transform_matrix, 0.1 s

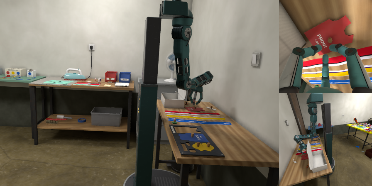R 285 240 63, -10 0 -99, 60 -80 -6, 25, tips 0 -21 152, 18 10 153, -18 10 153. Base. Camera -240 -1463 475, 4 98 -20, 100 -3 5
matrix: 0.792 0.601 -0.103 0.285 0.605 -0.796 0.003 0.240 -0.080 -0.064 -0.995 0.063; gripper: 0.025; thumb: 0.000 -0.021 0.152; index: 0.018 0.010 0.153; middle: -0.018 0.010 0.153
base: 0.000 0.000 0.000

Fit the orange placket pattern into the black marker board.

matrix: 0.736 0.668 -0.115 0.284 0.673 -0.739 0.012 0.304 -0.077 -0.086 -0.993 0.066; thumb: 0.000 -0.020 0.152; index: 0.018 0.011 0.153; middle: -0.018 0.011 0.153
